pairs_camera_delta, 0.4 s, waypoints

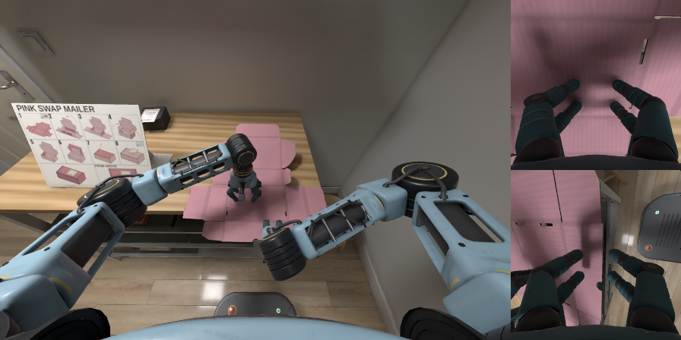R 50 211 516, 1 29 96, -2 96 -29, 35, tips 18 -25 131, 19 26 131, -19 25 131, -19 -26 131. L -38 90 619, 0 64 76, -100 -2 1, 44, tips 18 30 131, 19 -30 131, -19 -30 131, -19 30 131. Base. Head 0 50. Camera 549, 0 -64 -77

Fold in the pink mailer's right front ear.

R: position x=+1 y=-8 z=+21 rotation rx=+1.1 ry=-0.5 rz=-0.1 grip=-1 thumb thumb_x=+0 thumb_y=+1 thumb_z=+0 index index_x=+0 index_y=+0 index_z=+0 middle middle_x=+0 middle_y=+0 middle_z=+1 ring ring_x=+0 ring_y=+0 ring_z=+0 | L: position x=-1 y=+9 z=+7 grip=+1 thumb thumb_x=+0 thumb_y=+0 thumb_z=+0 index index_x=+0 index_y=-1 index_z=+1 middle middle_x=+0 middle_y=-1 middle_z=+0 ring ring_x=+0 ring_y=+0 ring_z=+0
